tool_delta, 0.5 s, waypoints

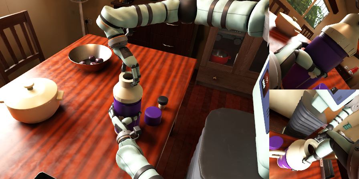R -1 403 563, 0 100 0, 58 0 -81, 59, tips 13 -3 105, 18 69 105, 3 69 106. L -7 546 557, 42 -3 91, 91 0 -42, 81, tips 13 11 102, 18 -98 99, 4 -98 101. Base. Camera 674, 2 63 78, 100 -4 0

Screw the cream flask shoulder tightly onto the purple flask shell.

R501500511500500500485t501529500i499480496m500488497 L500500499500499500500t500455499i499523505m500520503 B500500500
